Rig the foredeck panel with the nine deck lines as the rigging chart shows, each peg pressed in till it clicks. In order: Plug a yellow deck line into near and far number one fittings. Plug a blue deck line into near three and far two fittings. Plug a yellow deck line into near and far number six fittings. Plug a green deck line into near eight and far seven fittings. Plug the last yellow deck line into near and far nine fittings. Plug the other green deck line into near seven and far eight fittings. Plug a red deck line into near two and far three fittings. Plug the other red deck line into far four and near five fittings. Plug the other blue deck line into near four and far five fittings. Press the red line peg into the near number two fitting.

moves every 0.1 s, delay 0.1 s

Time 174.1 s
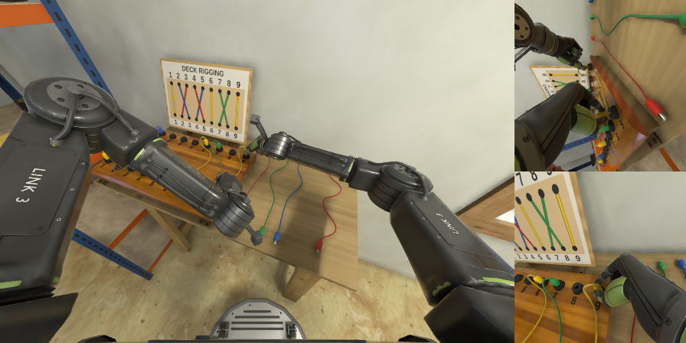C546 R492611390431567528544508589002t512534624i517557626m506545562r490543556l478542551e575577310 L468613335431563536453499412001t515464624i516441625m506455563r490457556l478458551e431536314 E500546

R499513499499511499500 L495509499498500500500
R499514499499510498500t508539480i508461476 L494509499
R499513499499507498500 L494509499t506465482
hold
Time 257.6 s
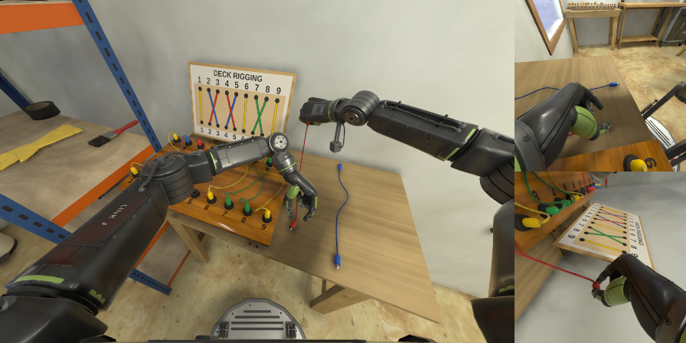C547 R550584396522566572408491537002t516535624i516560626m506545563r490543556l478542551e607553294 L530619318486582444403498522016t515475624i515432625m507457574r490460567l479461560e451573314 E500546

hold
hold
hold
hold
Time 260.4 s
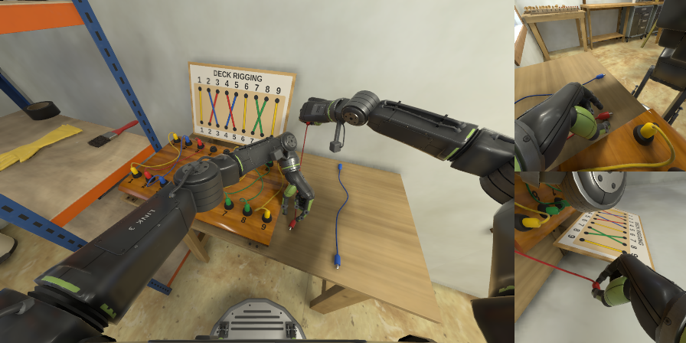C547 R550584396522566572408491537002t516535624i516560626m506545563r490543556l478542551e607553294 L526623321470582451415500552016t515475624i515432625m507457574r490460567l479461560e468574310 E500546

L503508493501503500500
L503513493500503500500
L502515495500502499500
L500512497
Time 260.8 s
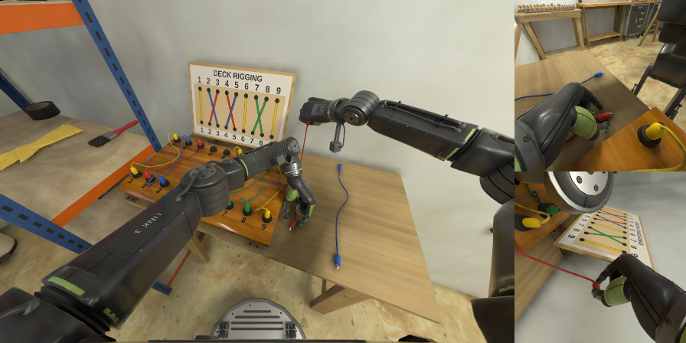C547 R550584396522566572408491537002t516535624i516560626m506545563r490543556l478542551e607553294 L528628320468582452417500555016t515475624i515432625m507457574r490460567l479461560e472575308 E500546

L499508498
hold
hold
Lt499496499i500503499r500500499l500500499
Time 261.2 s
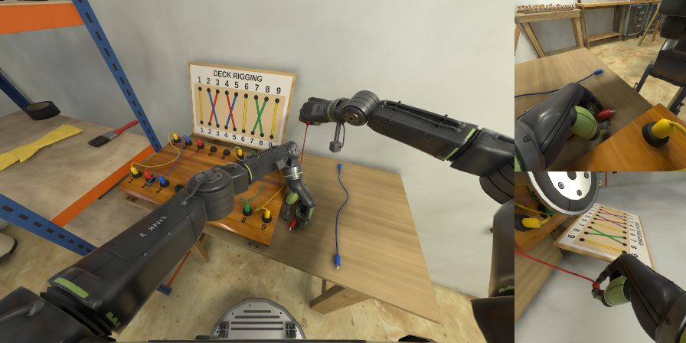C547 R550584396522566572408491537002t516535624i516560626m506545563r490543556l478542551e607553294 L528631320468582453417500556016t516475624i516432625m507457574r490460567l479461560e475577307 E500546

Lt500490498i501509498m500500497r500500497l500500498
Lt500483496i502515496l500500497
Lt501479494i503518494m500500497r500500497
L499498498500499500500t500486496i501512496m500500497r500500497l501500497
Lt500489497i501511497m500500497r500500497
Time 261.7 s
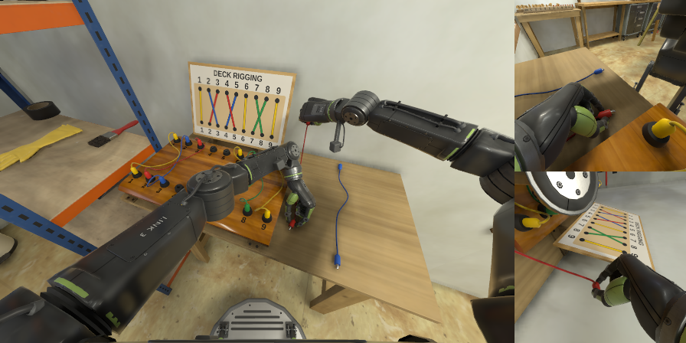C547 R550584396522566572408491537002t516535624i516560626m506545563r490543556l478542551e607553294 L528631320468582453417500556003t517466623i517440623m507457571r490460563l479461557e475577306 E500546

Lt499497499i500504499m500500497r500500497l501499498
L498498499m500500497r500500497l500500498
Lt500496499m500500497l500500498
Lt501493499i501506499m500500497r500499497l500500498
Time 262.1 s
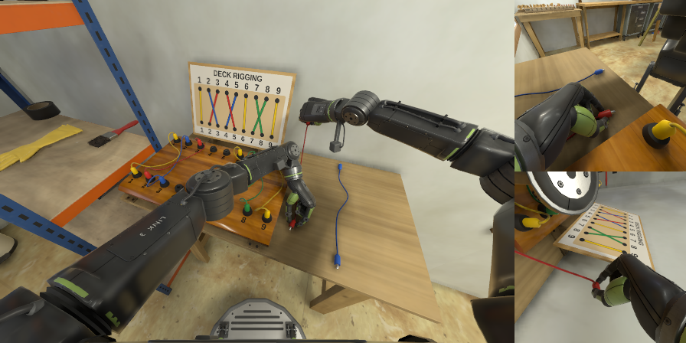C547 R550584396522566572408491537002t516535624i516560626m506545563r490543556l478542551e607553294 L528631320469582452417500555004t516467623i516440624m507456567r491460560l479460554e474577307 E500546

Lm500500497l500499498
Lm500499498
L498498498t501492498i501508498r499499499l500499499
R499499498499501501500 L499493498502499500500m500499499l500499499
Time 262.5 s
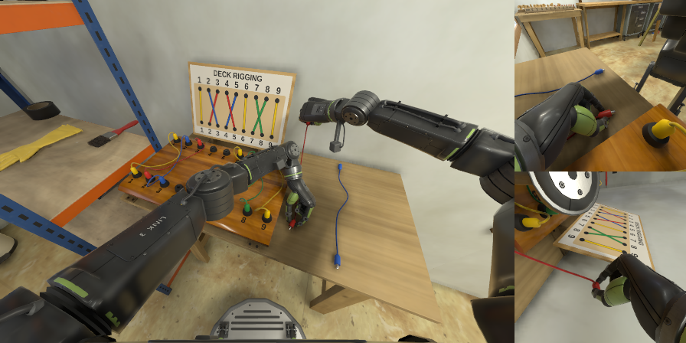C547 R550584396522566572408491537002t516535624i516560626m506545563r490543556l478542551e607553294 L528631320469582452417500555003t516466624i516440624m507456564r491459557l479459552e474577307 E500546

R499499497498502502500 L499486498503498500500r499498499
R499500495497503505500 L497475499506497500500e475484513
R500501493496505507500 L495466500508496500500e468477514
R501502491495507509500 L490457501511494499500t501490497i501510497e460472515
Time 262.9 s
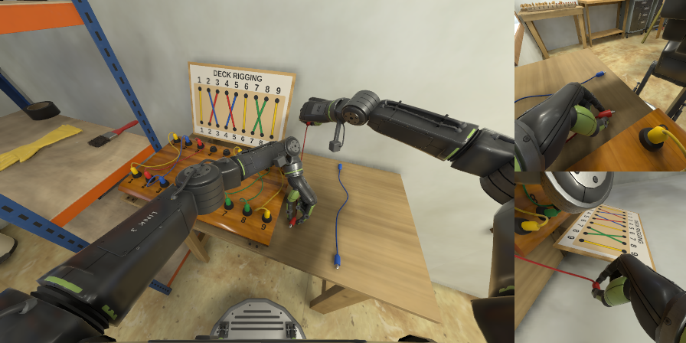C547 R550584395521569569409488540002t516535624i516560626m506545563r490543556l478542551e607553293 L528625320469584456415497553003t516466624i516440625m507455563r490458556l478458551e467574310 E500546

R501503489494508510500 L485453501513493499500t501491497i501509497e456469512
R501502487494508511500 L479454502515492499500t501490497i501510497
R501502487494508511500e506501494 L477460502515492499500
R501503488493509512500 L478469502514493499500t501488496i502512496
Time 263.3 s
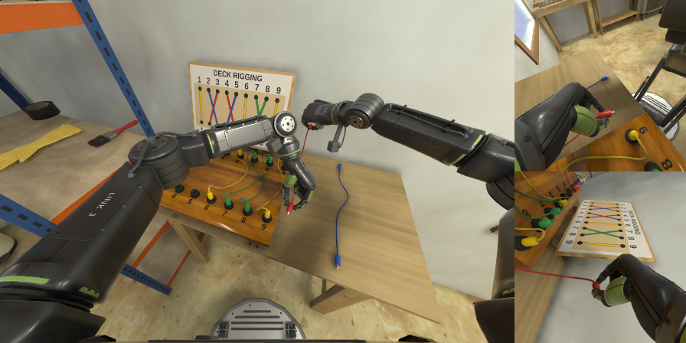C547 R551586390517577561417478551002t516535624i516560626m506545563r490543556l478542551e610554291 L523607322474592470410489543003t516466624i516440625m507455563r490458556l478458551e448560316 E500546

R501502490493510513500 L480477502514493500500t501486495i502515495
R500502491492510513500 L482485502514493500500t502483494i503517493
R499500492492510513500 L483490501513493499500t502481493i503519492
R499500492492510513500 L484493501513494499500t502483494i503517493
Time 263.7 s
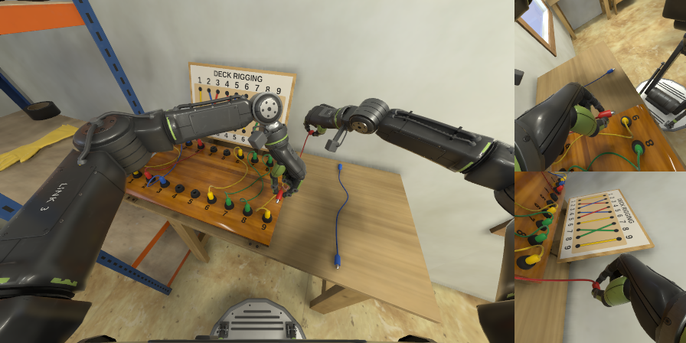C547 R551588386510586551430470564002t516535624i516560626m506545563r490543556l478542551e612556289 L514597324477597489406482529003t516465623i516440625m507455563r490458556l478458551e433551315 E500546

R498499492492510514500 L484494501513494499500t501490497i501509497r500499499
R498499492492510514500 L484494501513493500500t501492498i501508498
R499500492492510513500 L484494502514493500500e481484492
R499501492492510513500 L485495502514493499500t501490497i502510497e481484491
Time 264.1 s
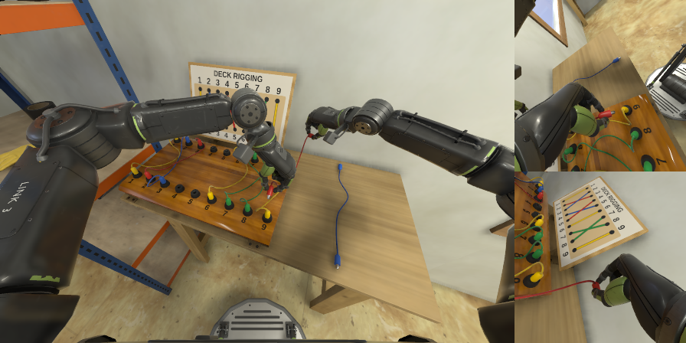C547 R551589382497592540448465578002t516535624i516560626m506545563r490543556l478542551e614558287 L508594326479598506404478515003t516466624i516440625m507455563r490457556l478458551e423545313 E500546

R499500493493510514500 L485495501513494499500t501491497i502509497
R499500493493509512500 L486495501512494500500
R499501494494507510500 L488495501510495500500t501490497i501510496
R499500495496505507500 L492497501507496500500t501491498i501509497
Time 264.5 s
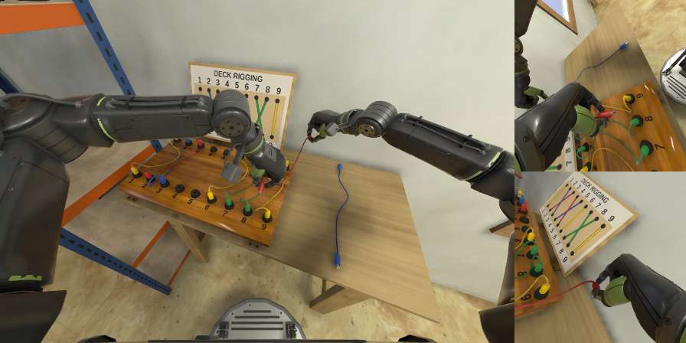C547 R550590379484594531467465588002t516535624i516560626m506545563r490543556l478542551e615560285 L502592328479595523403478501003t516466624i516440625m507455563r490457555l478458551e415539309 E500546

R499499497498503505500 L495497500505498500500
R499499498499502502500 L497498499t501491497
Re499495502 L498499499501500500500
hold
